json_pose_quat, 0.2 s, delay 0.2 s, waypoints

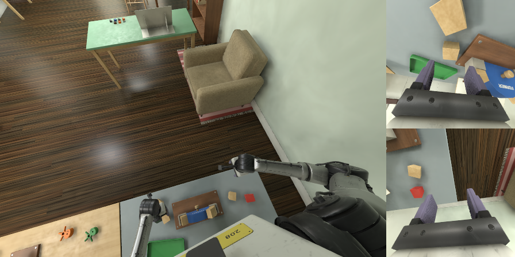R 207 -284 229, 0 0 -100, 99 -13 0, 64. L 144 210 109, -39 -1 -92, 2 -100 0, 64. Base. Camera 215 -23 1008, 38 -16 -91, -39 -92 0
{"right": {"position": [0.207, -0.284, 0.229], "rotation": [0.001, 0.752, 0.659, 0.001], "gripper": 0.064}, "left": {"position": [0.144, 0.210, 0.109], "rotation": [0.002, 0.980, 0.012, -0.198], "gripper": 0.064}, "base": [0.000, 0.000, 0.000]}

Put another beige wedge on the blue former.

{"right": {"position": [0.206, -0.285, 0.229]}, "left": {"position": [0.141, 0.213, 0.093], "rotation": [0.009, 0.974, 0.045, -0.223]}, "base": [0.000, 0.000, -0.001]}
